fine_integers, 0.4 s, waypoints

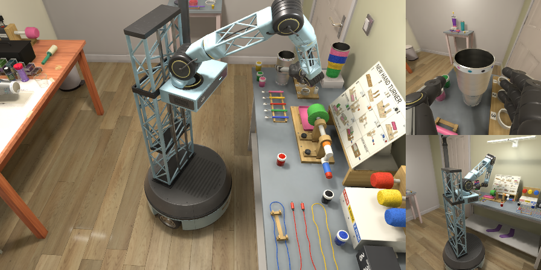R 440 519 161, -59 73 -34, 78 63 -1, 123, tips 0 -74 176, 30 71 179, 0 72 178, -30 71 178. Base. Camera 743 -1064 1132, -35 62 -70, 88 47 -3
44039,51920,16055,-8511,-17665,-5846,12252,0,-7394,17610,3034,7123,17867,0,7187,17848,-3034,7144,17821,0,0,0

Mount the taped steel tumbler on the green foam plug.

40890,55923,13289,-8579,-17661,-5891,12331,0,-7462,17607,3034,7105,17863,0,7168,17850,-3034,7127,17823,4,0,-4
